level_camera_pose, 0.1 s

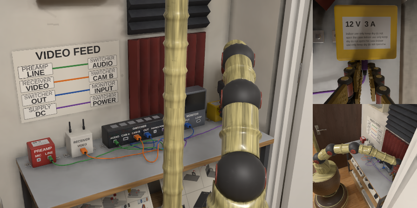R 332 673 1633, 1 99 15, 85 -9 52, 10. Camera 1498, 0 36 93, 100 0 0
R583668658501599515585491552010

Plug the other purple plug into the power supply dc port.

R583668658500599515585492552000
